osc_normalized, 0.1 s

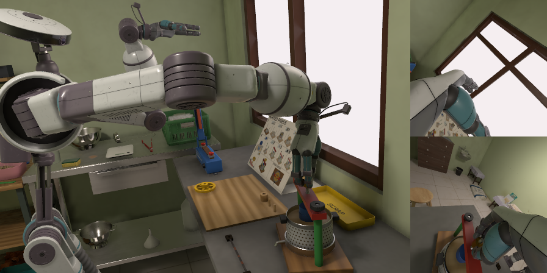R 688 -526 236, 1 2 -100, -87 -50 -2, 19, tips 21 37 153, 34 76 155, 9 77 154. L 610 95 720, 71 -68 -17, -69 -72 3, 119, tips 21 14 152, 30 -130 154, 6 -130 154. Base. Camera 109 -1245 631, 35 90 -26, 92 -38 -11

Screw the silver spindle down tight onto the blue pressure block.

[0.000, 0.000, 0.000, 0.000, 0.000, 0.000, 0.62, 0.000, -0.008, 0.002, 0.002, 0.008, 0.002, 0.000, 0.007, 0.002, 0.000, 0.000, 0.000, 0.000, 0.000, 0.000, -1.00, 0.000, 0.000, 0.000, 0.000, 0.000, 0.000, 0.000, 0.000, 0.000, 0.000, 0.000, 0.000]
